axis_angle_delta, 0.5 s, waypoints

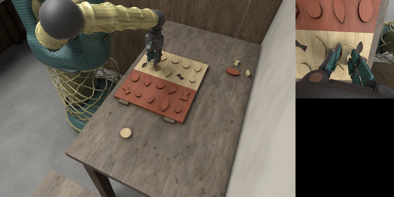R 521 -9 74, 1 -1 -100, -98 21 -1, 30. Base. Camera 906 -813 852, -29 55 -78, 88 47 0

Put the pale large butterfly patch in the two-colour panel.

position: -4.4 8.7 -1.1; rotation: 0.07 0.04 1.00 7.4; gripper: 2.1
base: 0.0 0.0 0.0
